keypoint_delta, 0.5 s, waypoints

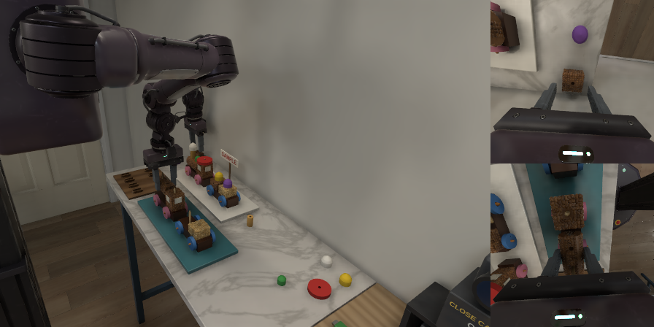R -231 516 904, 0 100 0, -83 0 -56, 42. L -183 545 1290, 6 100 4, -60 0 80, 59. Base. Camera 604, 2 43 90, 100 -4 0

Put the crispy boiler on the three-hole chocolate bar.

R500522500496500498503501503 L500500500 B500500500
